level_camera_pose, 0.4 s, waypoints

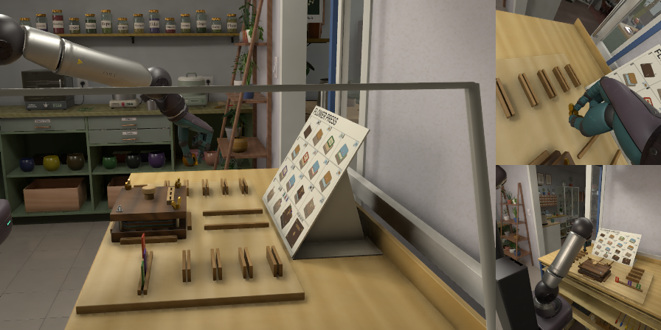R -141 293 1329, 0 100 0, 77 0 64, 2, tips 16 35 124, 16 59 126, 6 45 63, -10 43 56, -22 42 51. Base. Camera 427, 0 23 97, 100 1 0
R465573582500600500577500564002t500500500i500500500m500500500r500500500l500500500 B500500500

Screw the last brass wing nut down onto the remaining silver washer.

R445573545500600500562500578000t501514495i502486495m500499500l501499500
